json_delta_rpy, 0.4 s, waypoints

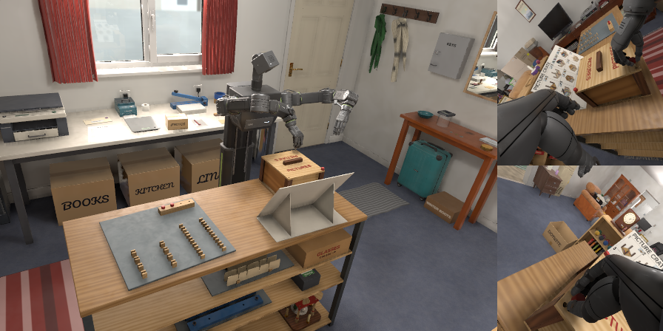R 351 129 198, 3 1 -100, 97 25 3, 9, tips 13 28 105, 17 47 105, 3 52 105, -10 44 102, -23 46 92. L 434 339 298, 0 0 -100, -52 85 0, 81, tips 13 10 103, 18 -89 104, 3 -90 105, -11 -90 102, -24 -88 86. Base. Camera 1796 -1124 1079, -73 48 -48, 50 86 9

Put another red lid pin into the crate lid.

{"right": {"position": {"x": 0.3, "y": 0.7, "z": -1.3}, "rotation": {"roll": -0.1, "pitch": 0.0, "yaw": 0.0}, "grip": 0.00, "thumb": {"thumb_x": 0.1, "thumb_y": 14.1, "thumb_z": -4.6}, "index": {"index_x": 0.0, "index_y": -3.6, "index_z": -1.0}, "middle": {"middle_x": 0.9, "middle_y": -7.8, "middle_z": -3.2}, "ring": {"ring_x": 0.0, "ring_y": 0.4, "ring_z": -0.1}, "little": {"little_x": 0.0, "little_y": 0.7, "little_z": 0.0}}, "left": {"position": {"x": 0.0, "y": 0.0, "z": -0.1}}, "base": {"forward": 0.0, "left": 0.1, "turn_left": 0.0}}
